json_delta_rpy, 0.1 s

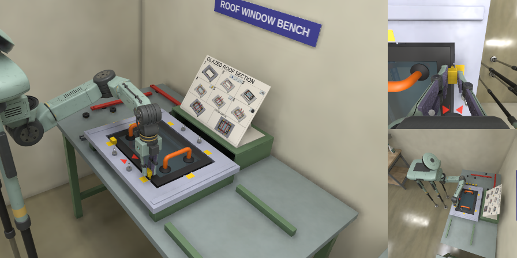R 498 -404 127, 0 0 -100, -99 12 0, 19. Base. Camera -147 -1172 953, 64 55 -53, 69 -72 8

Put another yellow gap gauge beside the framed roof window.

{"arm": {"position": {"x": 0.4, "y": 0.2, "z": -3.4}, "grip": 0.09}}
